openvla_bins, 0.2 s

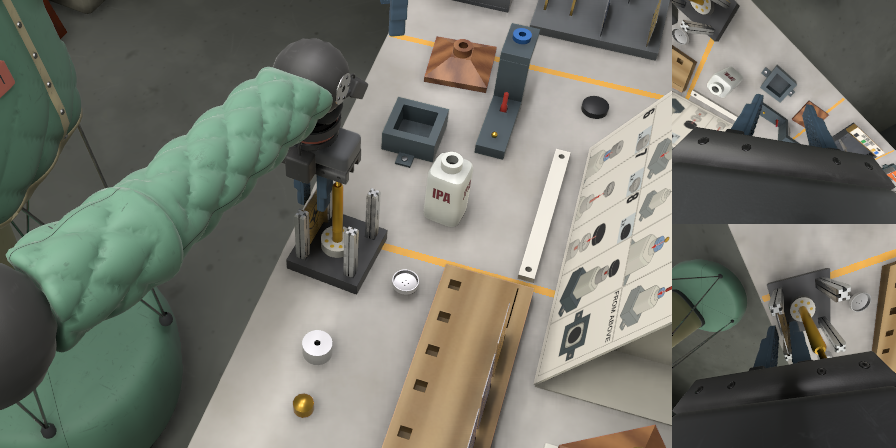R -29 -35 1267, 0 63 78, 91 33 -26, 17. L 75 -282 1288, 0 62 78, -14 -77 62, 56. Camera 1873, 0 -62 -78

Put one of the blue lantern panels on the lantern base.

128 128 128 128 128 128 39 128 128 128 128 128 128 131
